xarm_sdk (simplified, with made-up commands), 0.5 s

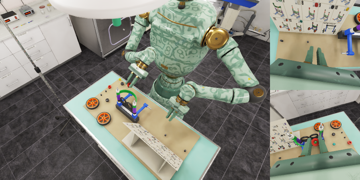R 466 -35 240, 75 -9 -66, -8 -100 4, 23. L 429 251 129, 52 -9 -85, -17 -99 0, 14. Base. Camera 878 424 958, -44 -44 -78, -69 73 -2
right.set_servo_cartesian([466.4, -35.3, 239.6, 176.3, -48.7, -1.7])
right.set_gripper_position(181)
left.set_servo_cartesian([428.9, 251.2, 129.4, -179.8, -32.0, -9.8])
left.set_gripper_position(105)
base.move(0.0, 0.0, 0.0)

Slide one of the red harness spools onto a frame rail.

right.set_servo_cartesian([520.8, 52.3, 273.0, 179.5, -47.6, -0.1])
right.set_gripper_position(0)
left.set_servo_cartesian([428.9, 251.2, 129.4, -179.9, -32.0, -9.8])
